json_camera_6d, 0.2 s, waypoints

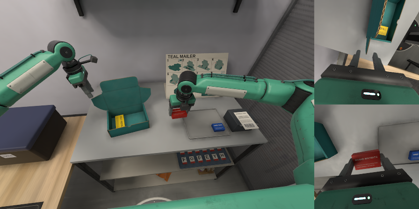R 113 42 658, -3 62 78, 98 -11 13, 79. L -333 -60 624, 15 69 70, 29 65 -70, 39. Base. Head -6 46. Camera 625, 0 -69 -72
{"right": {"position": [0.113, 0.042, 0.658], "rotation": [-0.171, -0.776, 0.607, 0.985, -0.113, 0.133], "gripper": 0.079}, "left": {"position": [-0.333, -0.060, 0.624], "rotation": [0.944, -0.313, 0.107, 0.295, 0.647, -0.703], "gripper": 0.039}, "base": [0.000, 0.000, 0.000], "head": [-0.100, 0.799]}

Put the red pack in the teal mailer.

{"right": {"position": [0.064, 0.028, 0.670], "rotation": [-0.197, -0.777, 0.598, 0.980, -0.133, 0.150], "gripper": 0.076}, "left": {"position": [-0.333, -0.060, 0.624], "rotation": [0.944, -0.313, 0.107, 0.295, 0.647, -0.703], "gripper": 0.039}, "base": [0.000, 0.000, 0.000], "head": [-0.098, 0.799]}
